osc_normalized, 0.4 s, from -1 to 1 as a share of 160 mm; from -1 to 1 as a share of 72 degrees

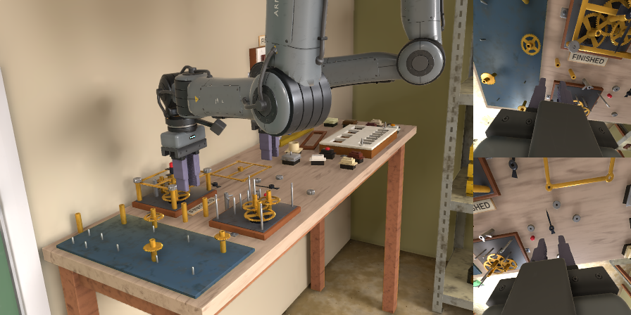R 359 -188 89, 0 0 -100, 1 -100 0, 26. L 402 97 97, 0 0 -100, -2 -100 0, 26. Base. Camera -260 836 455, 55 -78 -30, -82 -56 -6

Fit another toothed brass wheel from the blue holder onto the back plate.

[0.000, 0.000, 0.000, 0.000, 0.000, 0.000, 0.45, 0.295, 0.295, -0.118, -0.002, 0.000, -0.034, 0.44, 0.000, 0.000, 0.000]
